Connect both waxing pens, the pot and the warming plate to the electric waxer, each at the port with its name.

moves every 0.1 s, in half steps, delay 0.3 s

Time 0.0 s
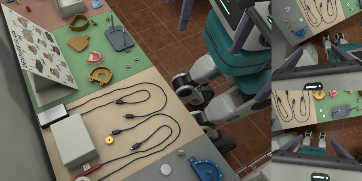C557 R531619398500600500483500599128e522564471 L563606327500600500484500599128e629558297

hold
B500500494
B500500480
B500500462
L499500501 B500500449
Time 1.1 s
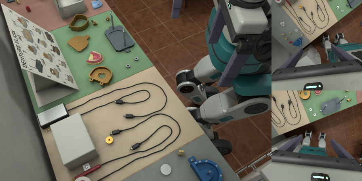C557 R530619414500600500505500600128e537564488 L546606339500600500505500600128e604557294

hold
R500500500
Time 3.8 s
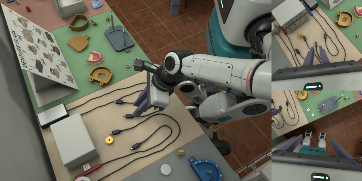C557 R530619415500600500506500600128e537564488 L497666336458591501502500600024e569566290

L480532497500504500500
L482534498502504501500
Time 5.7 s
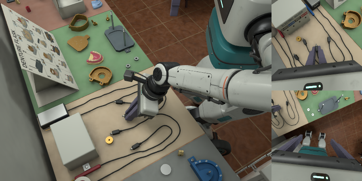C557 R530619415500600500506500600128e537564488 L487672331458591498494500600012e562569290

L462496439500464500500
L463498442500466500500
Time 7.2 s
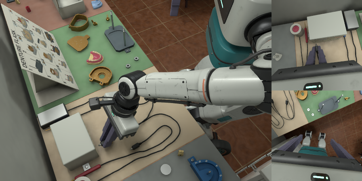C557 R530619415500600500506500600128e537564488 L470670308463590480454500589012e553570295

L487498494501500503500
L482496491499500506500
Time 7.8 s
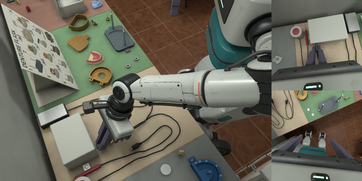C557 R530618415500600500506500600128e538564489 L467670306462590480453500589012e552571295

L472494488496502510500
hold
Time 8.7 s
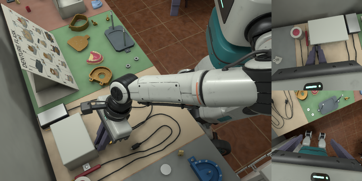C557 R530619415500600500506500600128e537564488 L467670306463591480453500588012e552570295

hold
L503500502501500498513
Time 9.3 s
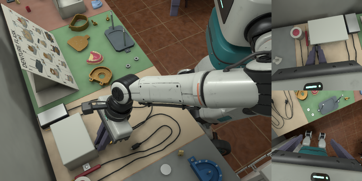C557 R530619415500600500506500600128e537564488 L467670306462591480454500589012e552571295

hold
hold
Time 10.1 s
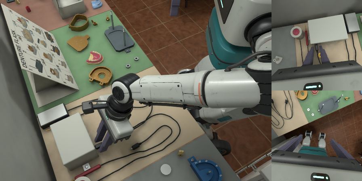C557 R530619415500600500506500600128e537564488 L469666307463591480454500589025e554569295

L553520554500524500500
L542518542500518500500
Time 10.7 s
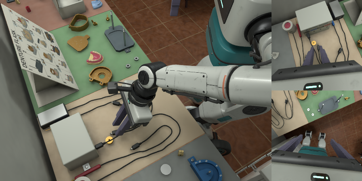C557 R530619415500600500506500600128e537564489 L483669321459590488473500596025e562568291

hold
L492516497500502500496
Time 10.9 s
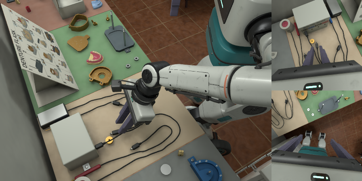C557 R530619415500600500506500600128e537564488 L483669322459591489473500596025e561568291

L484532495
L482540496
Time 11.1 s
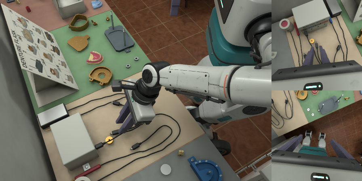C557 R530619415500600500506500600128e537564488 L483670322459591489473500596025e561568291

L483536497
L489520498
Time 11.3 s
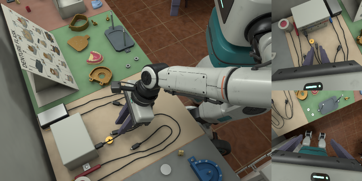C557 R530619415500600500506500600128e538564489 L482673321459591489474500597024e559569292

hold
hold
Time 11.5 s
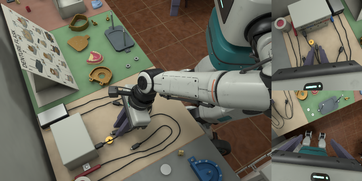C557 R530619415500600500506500600128e538564489 L480677321459591489474500597021e555571292

hold
hold
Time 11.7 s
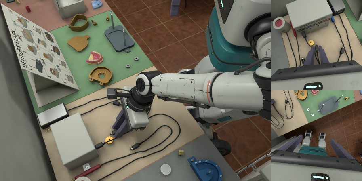C557 R530619415500600500506500600128e538564488 L479677321459591489474500597021e555571293

hold
L500504500500500500479
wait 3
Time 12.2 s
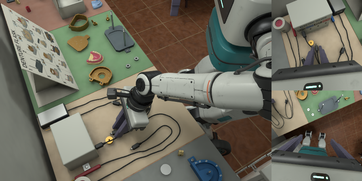C557 R530619415500600500506500600128e537564488 L479677321459591488474501597021e555571293

hold
hold
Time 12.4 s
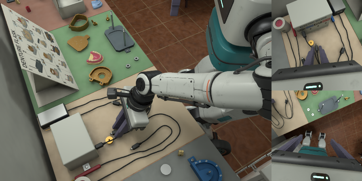C557 R530619415500600500506500600128e537564488 L479677321459590488474501597013e555571293

hold
hold
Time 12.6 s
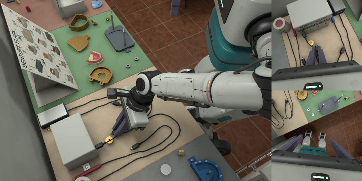C557 R530619415500600500506500600128e537564488 L479677321459590488474501597012e555571293

L497482501503496499500
L492458502503492499500
L477436507500484500500
L461434514498478499500e481476531
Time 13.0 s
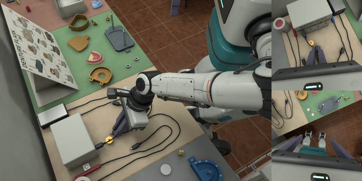C557 R530619415500600500506500600128e537564489 L479674321459591488472500596012e556571293

L440466517498478499500e453508527
L428504517500480500500e433528529
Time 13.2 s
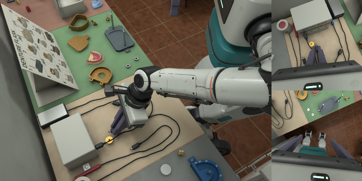C557 R530618415500600500506500600128e537564488 L477669321460591487467500595012e556567295

L445526506502486501500e448524524
L469528497501494503500e471516513
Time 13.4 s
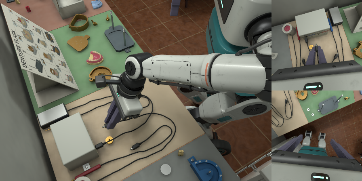C557 R530618415500600500506500600128e538564488 L471664323462591482459501591012e551568298

L488516497
L497504498
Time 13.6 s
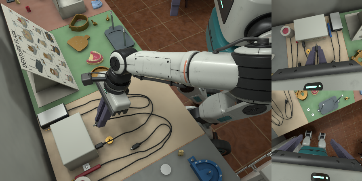C557 R530619415500600500506500600128e538564488 L464667324464591480454501589012e544571301

hold
hold
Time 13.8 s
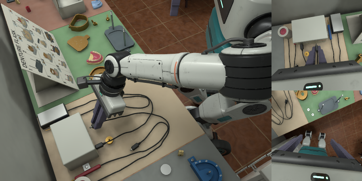C557 R530618415500600500506500600128e537564488 L462669324463591480453500588012e543572302

L498500496
L494500494
L492500495
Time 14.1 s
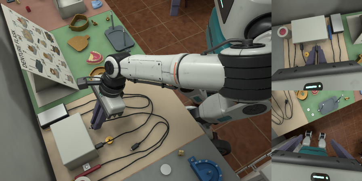C557 R530619415500600500506500600128e537564488 L462669324463591480453500588012e543572302

L490500496
L490500496499500502500
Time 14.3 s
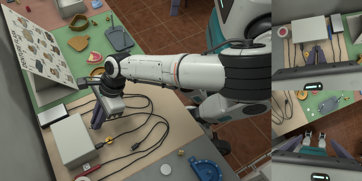C557 R530619415500600500506500600128e537564489 L462669323463591480453500588012e543572302

L485498493
L480498490500500504500
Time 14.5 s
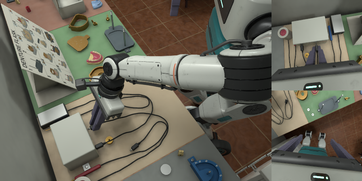C557 R530619415500600500506500600128e537564489 L461669323463591480453500588012e542572302

L477496491499502506500
L478496494497502508500
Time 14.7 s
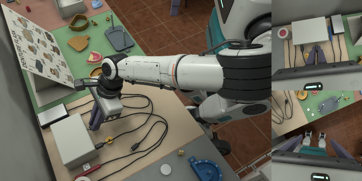C557 R530618415500600500506500600128e538564489 L461669322464591480453501588012e542572302

L476494492
L475494491
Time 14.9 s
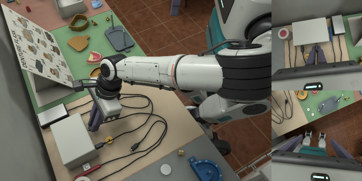C557 R530618415500600500506500600128e538564489 L460669321463591480453500588012e542573302

L473494490497502508500
L471494489
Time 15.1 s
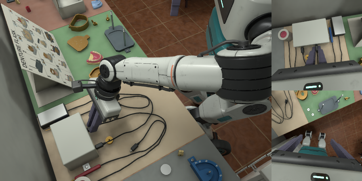C557 R531618415500600500506500600128e538564489 L459669321463591480453500588012e541573302

hold
L471494489496502510500
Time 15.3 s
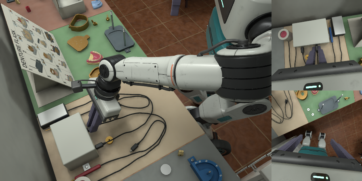C557 R531618415500600500506500600128e538564489 L459669321463591480453500588012e541573303

hold
hold
L483496494499502506500
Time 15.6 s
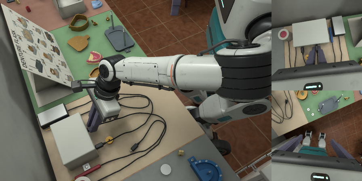C557 R531618415500600500506500600128e538564489 L459669321463591480453501588012e541573303

L494498499500502504500
L499498502501502503500
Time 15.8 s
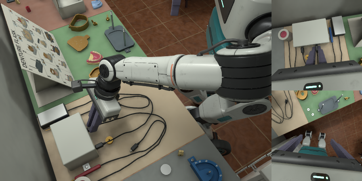C557 R531618415500600500506500600128e538564489 L459669321463591480453501588012e541573303

L503500502
L505500503500500500500
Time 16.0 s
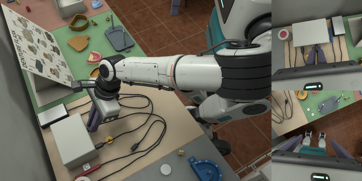C557 R530619415500600500506500600128e537564489 L459669321463591480453500588012e541573302

hold
hold
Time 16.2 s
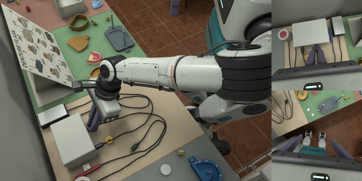C557 R530619415500600500506500600128e537564488 L459669321462590480453500588012e542572302

L500500500500500500500
hold
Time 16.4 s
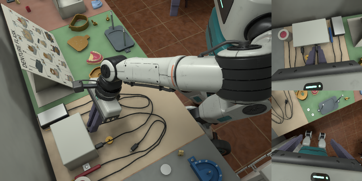C557 R530619415500600500506500600128e537564488 L459669321462590480453500588012e542572302

hold
hold
L502500501500500500513
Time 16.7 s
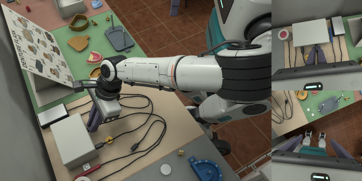C557 R530618415500600500506500600128e537564488 L459669321462590480453500588012e542572302

hold
hold
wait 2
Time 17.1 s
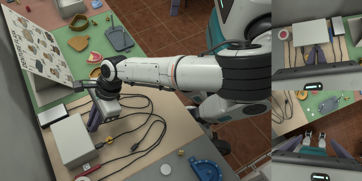C557 R530619415500600500506500600128e537564488 L459669321462590480453500588012e542572302

hold
hold
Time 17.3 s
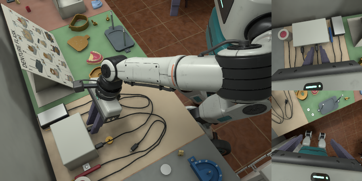C557 R530619415500600500506500600128e537564488 L460669321462590480453500588025e542572302

hold
L503490502
L510478504501500498500
L514470508
L515470514501502498500e517496487
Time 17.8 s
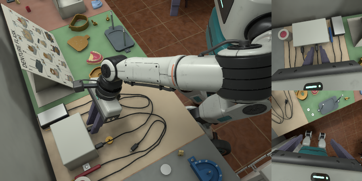C557 R530619415500600500506500600128e537564489 L460669321462590480453500588025e542572302

L520482522500516500500e520514472
L524498529500530500500e523516470
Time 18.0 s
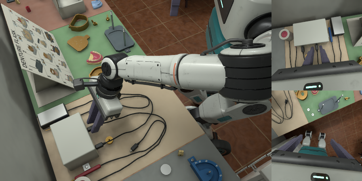C557 R530619415500600500506500600128e537564489 L461666322462591480453500588025e544570301

L528508534500534500500e522510476
L527510536500536500500e521510478
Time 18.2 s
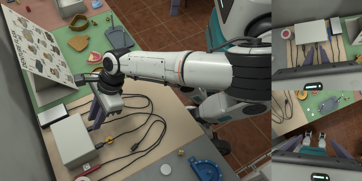C557 R530619415500600500506500600128e537564489 L463663324462591481455500589025e546572298

L528510534500536500500e518512478
L528510534500536500500
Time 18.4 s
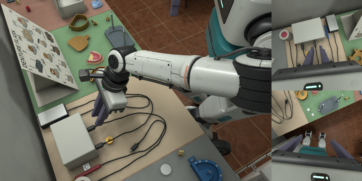C557 R530619415500600500506500600128e537564488 L466663327460591486467500594025e549573296

L528510534501536498500
L528512534501536498500
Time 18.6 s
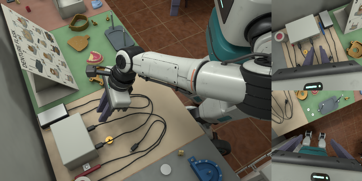C557 R530618415500600500506500600128e537564489 L470665332458590493484500599025e551574293

L530512535500534500500
L530510535500534500500
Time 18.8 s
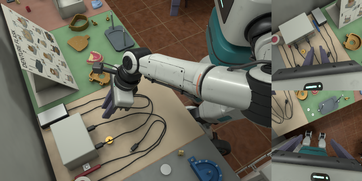C557 R530619415500600500506500600128e537564489 L473666336457591499498500600025e553575291

L528510531500532500500
L523508528501528498500
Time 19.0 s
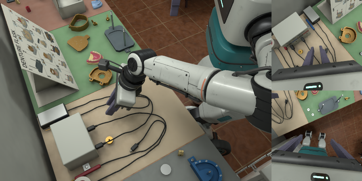C557 R530619415500600500506500600128e537564489 L476667340458590505512500599025e555577289

L518506520501522498500
L514506516500516500500
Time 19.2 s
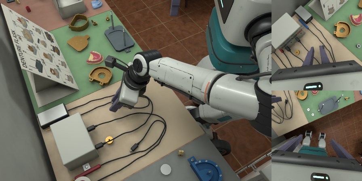C557 R530619415500600500506500600128e537564489 L479668343458590509521500598025e556578288

L506504509500508500500
hold
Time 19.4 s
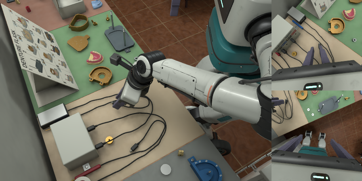C557 R530619415500600500506500600128e537564489 L481669346460591514533500595025e556579287

L500500500
L500498500500500500500
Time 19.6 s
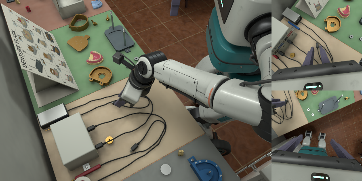C557 R530619415500600500506500600128e537564489 L482669347460591515536500593025e557579287

L500502500
L493518503
